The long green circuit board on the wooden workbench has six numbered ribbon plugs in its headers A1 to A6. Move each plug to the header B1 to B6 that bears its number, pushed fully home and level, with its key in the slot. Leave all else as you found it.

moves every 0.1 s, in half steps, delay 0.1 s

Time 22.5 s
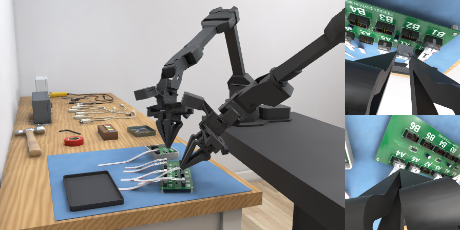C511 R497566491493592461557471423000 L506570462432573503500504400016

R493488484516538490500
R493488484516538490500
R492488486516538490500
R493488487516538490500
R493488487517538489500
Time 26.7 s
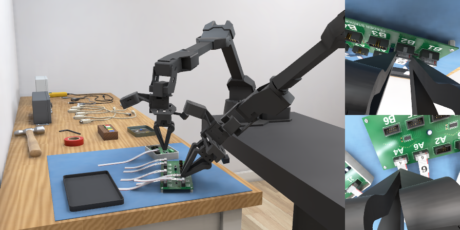C511 R495568488500600497489497401009 L507575461431572502500503400017

R493504493494502500500 L487418513508502509500
R497508500 L487406513517508503500
R500512506499502499500 L486400514528516497500
L482404518534524492500
R500502503 L480416523537526489500
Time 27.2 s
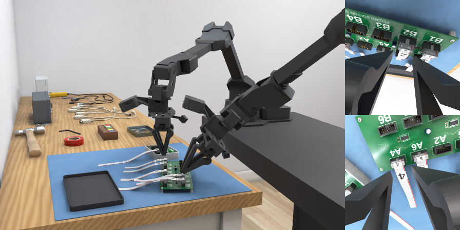C511 R495571488500600495488495401024 L507571462433574507496505400024

L476440530535526487500
L473460535535524485500
L466468539535522485500
L463476539535518485500
L467494530534518483500
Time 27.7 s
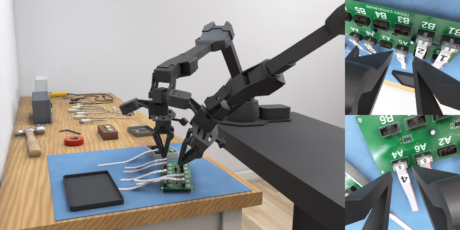C511 R495572488500600496488496401024 L504567466446578532478524405024

L472506522533516482500
L474504514528514483500
L479502510524510485500
L484494507518506490500
hold
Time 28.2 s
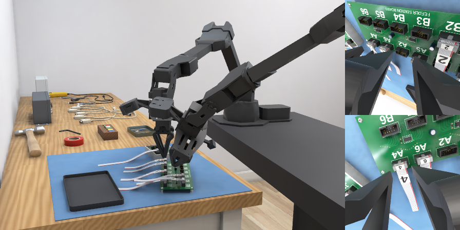C511 R495572488500600496489496401024 L501570470461576552469542415024

hold
hold
R500498497496498499500 L487498515504500501476
R500504497494496497500 L483508525
R501508499 L481516527
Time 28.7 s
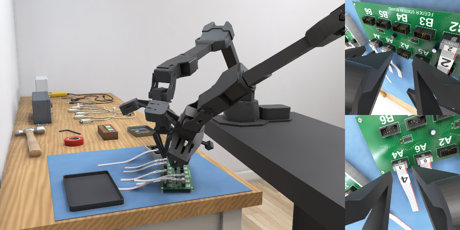C511 R495572488500600496488496401024 L500570470464575556470547417022

R500508500 L484516527
R500506500 L487512521
L489508514
R497500500
L491492508
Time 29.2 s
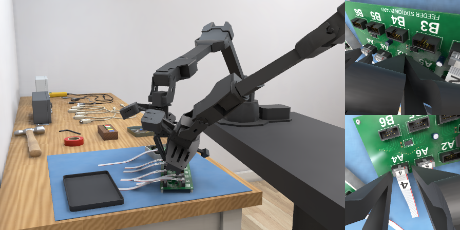C511 R496574488502600494490494401024 L498576473465575556470547417000

hold
hold
hold
R499494499497500500476 L499504504500500500500
L507520501499500496500
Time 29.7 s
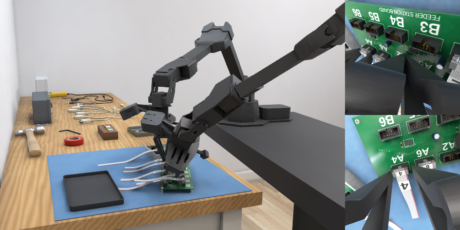C511 R495575488502600494490494401022 L498577473465575556470548417000

L514536497496502493500
L518552493494502489500
L520558492
L523560492492504489500
L523562492
hold
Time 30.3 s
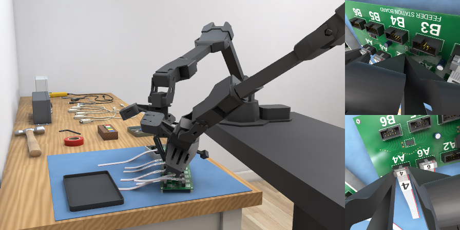C511 R495575488502600494490494401016 L498577473465575556471549418000

hold
R494472491494500503500
R492450486490500504500
R487434482487500507500
R486418477484500510500
R483392474482500513500
R482374473477500514500
R486384480483500511500
R492404489490500507500
R497440497
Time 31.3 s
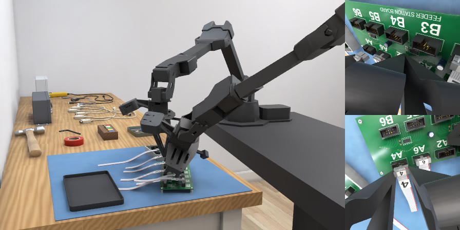C511 R495569487501600491490492401016 L498577473465575556471549418000

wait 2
R494458491493500504500
hold
L521556490
L516530493494502494500
R493458490 L507498496499502499500
L499466499503500503500
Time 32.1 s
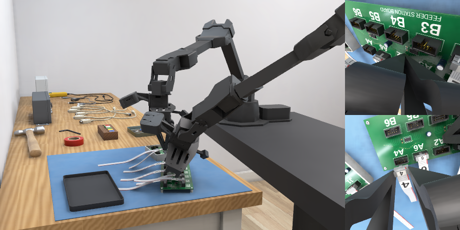C511 R495567488502600493490493401016 L498577473465575556471549418000

L493434499506500506500
L499412487507500507500
L504394476
L503384472507512513500
R493452490 L503390472506526517500
R496424487 L502406467504538518500
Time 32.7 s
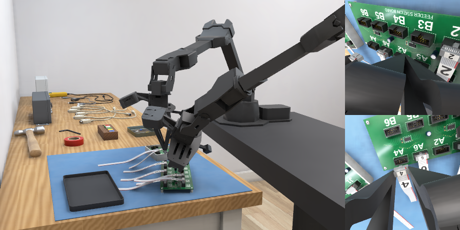C511 R495567488502600493490493401016 L500572470466575557470549418000

R500396477491498506500 L500420460506542517500
R514398452494498503500 L499430456504544516500
R533422425497498503500 L497440452504544516500
R548470413500498500500 L497460452503544514500
R557522418 L495474452504544513500
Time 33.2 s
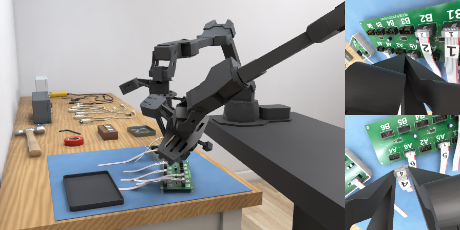C511 R497557484502600492490493401016 L502567462480575564445545430000

R547546439 L492478452503544514500
R531554466501500501500 L489484455501544513500
R514544483 L479492470500544511500
R504534493 L468494487500546511500
R503524497 L460496508500546511500
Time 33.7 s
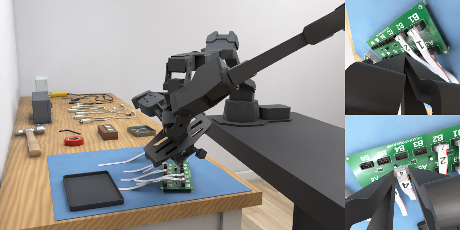C511 R505565474503600495491496401016 L502566453495574567423540451000

R501514499 L460496522500546511500
R500510497 L467494530500544511500
R500506497 L476492530501540510500
R500502497 L487490524501530507500
hold
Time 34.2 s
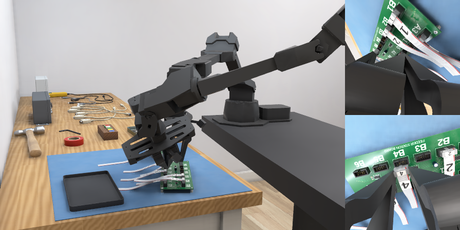C511 R506570474503600496490496401016 L496567455511575566409535475000

hold
hold
hold
R500496497496502501500
R499500499494502500500
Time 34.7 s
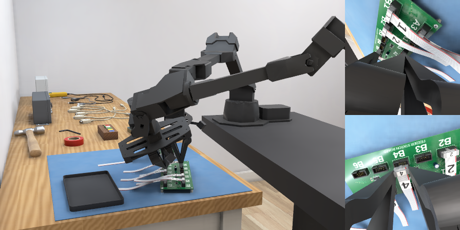C511 R506571474503600496490496401016 L496568457515575565408534482000

R499500499
R497496497493502501500
R499494499
R497496500
R497496500
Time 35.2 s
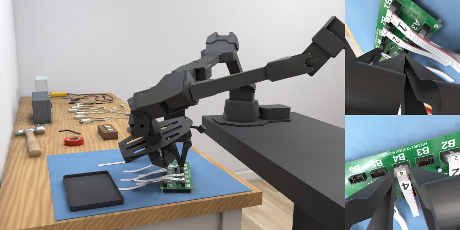C511 R506574474503600494490494401016 L496568457515575565408534482000

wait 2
R500512506501500499500
R503530511506500497500
R506550517509500494500
R510566521511500494500
R511574526513500493500
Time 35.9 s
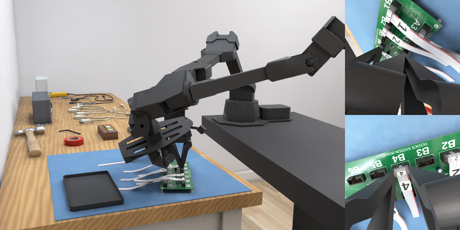C511 R506574474503600493490494401016 L496568457515575565408534482000

R511574526516500493500
hold
R511564526514500494500
R506530514508500497500
R501494501500500500500
R500486500499500501500
R500484497
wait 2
R499476496496500501510
R497466494494500503508
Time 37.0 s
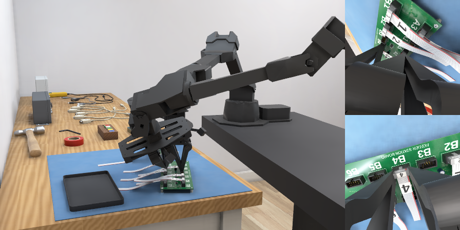C511 R506575474503600493490494401016 L496568457515575565408534482000

R496438490493500504500
R493408490490500507500 L496482507503502506500
R489394491490500518500 L498468521503502508500
R480388494489500531500 L503456537503500511500
R460396508490500541500 L512476552501500510500
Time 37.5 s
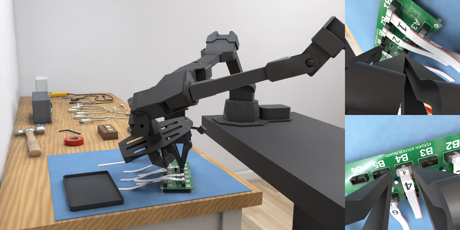C511 R506573475502600495490495401024 L496568457515575565408534482000

R442420524491502545500 L518498558500500508500
R438444528493502547500 L518508550
R446458522493502547500 L510510535500500506500
R463466514493500538500 L504506521
R482468504493498530500
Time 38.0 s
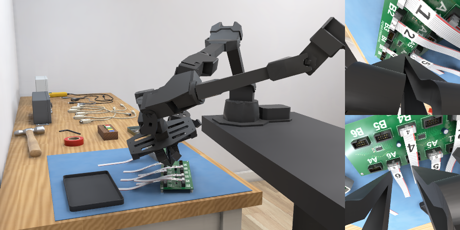C511 R497568479477597495490492401024 L499570466513576564406531482000

R494466497491498520500
R497462494
hold
hold
R496448490490500507500
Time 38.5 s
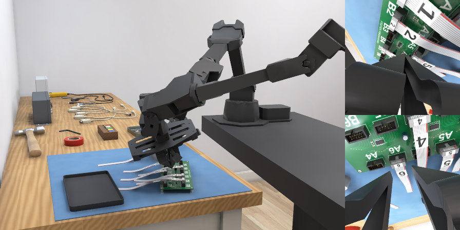C511 R495572481466594496491492401024 L499571466513576564406530482000

R494446489
hold
hold
R497472494493500504500 L499498513
R500494497496500504500 L500506520
R500502500497500503500 L501512524503500503500
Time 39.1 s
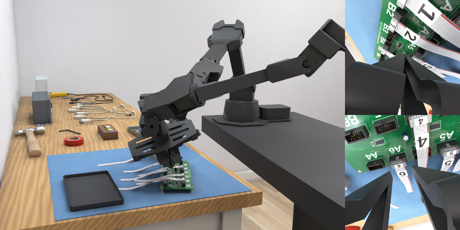C511 R495572481466594496491492401024 L499572467513576564407531482000

R501502499 L498512524
R500500497 L497510520
R500500497 L496508516
hold
L496494510
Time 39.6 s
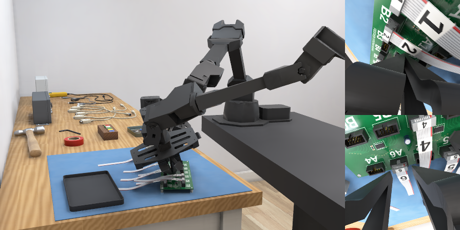C511 R495574481465594495491492401024 L500577469513576564407531482000

hold
hold
hold
hold
hold
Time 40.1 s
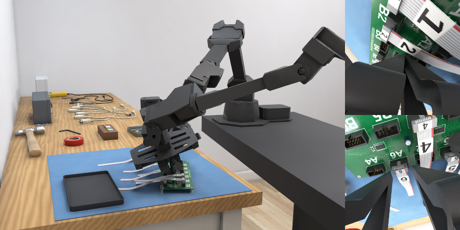C511 R496574481465594495491492401024 L499577469512576564406530482000

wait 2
R499494499 L501504501500500500500
R499496501 L506518497497502497500
L510534493494502494500
R497494500 L516548490493502493500
L517554489492502491500
R496490499 L518558487
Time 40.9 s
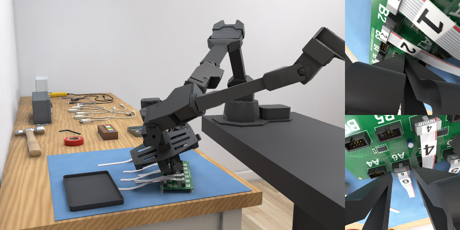C511 R496575482465594495491492401024 L499577469513576564407531482000

hold
hold
R496490499496500501476
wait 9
R493468493493500504500
R489446486489500506500
R487430482486500508500
R485410476482500510500
R482384473479500513500
R482364470474500514500
R486378477482500510500
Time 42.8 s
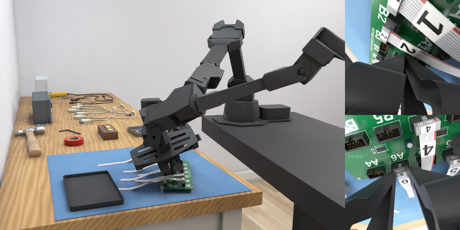C511 R495575482465594495492492401016 L499577469513575564407531482000

R492394486487500507500
R493400487489500506500
R493408487
hold
R493440487
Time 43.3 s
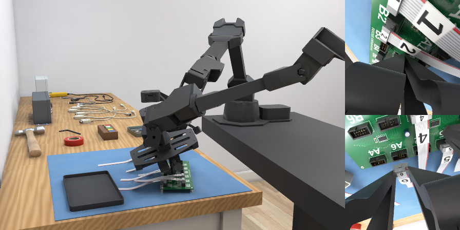C511 R496570482465594495492492401016 L499577469513575565407531482000

R494440489 L518554487
R501440493 L510528490493504496500
R513440499 L503498492496502501500
R523442506490500504500 L496466496500502506500
R531444509 L487438496503502508500
R538444516 L483414483504502510500
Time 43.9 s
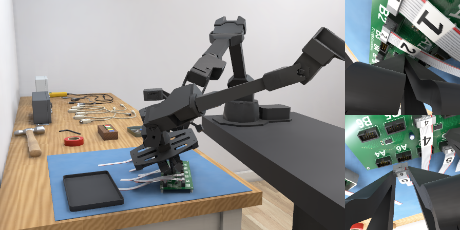C511 R498569483465594495491492401016 L499577469513575564407531482000

R544446519490498504500 L476396470504498510500
R538454516 L472386469501484513500
R525462509 L475390474499470513500
R513468501 L485404484496460513500
R504474499 L492414489494456514500
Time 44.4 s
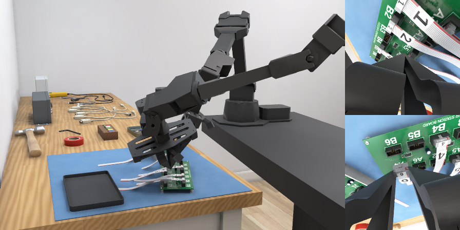C511 R505569488466594495491492401016 L498570464508578563409531473000

R501488499494500503500 L496420490494456514500
R501500501499500501500 L499422490494456514500
R500500500 L499424487494456514500
R500500500 L499426484493456513500
L500428483494456511500
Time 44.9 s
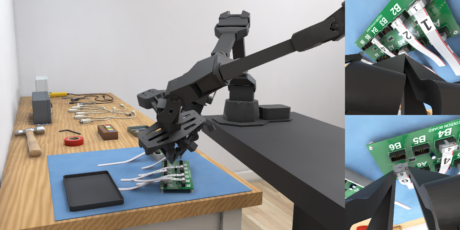C511 R506571489466594495491491401016 L498566460488583555422526444000

L500430483496456513500
L501432484496456513500
L503434483494458514500
L504436484493458513500
L504438484493458513500
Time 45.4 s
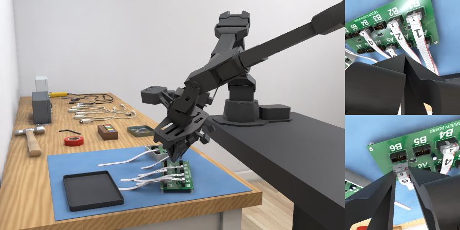C511 R506571489466594495491492401016 L500564456473587542443520420000

L504440484494458511500
L506440483494460511500
L506440483493460510500
L506440483493460510500
L504438484493458510500
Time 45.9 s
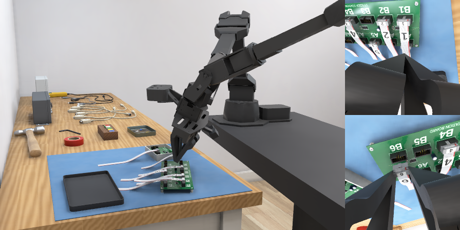C511 R506571489466594495491492401016 L502563451463590524471513405000

L501440487491460511500
L501458487491462508500
L500472492490466507500
L497478497494476506500
L496482501496488504500
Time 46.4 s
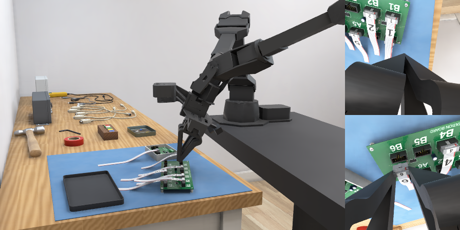C511 R506571489466594495491492401016 L504561447458591505498505400000

hold
hold
R497496497499500499500
R497498494499500496500
R497504497
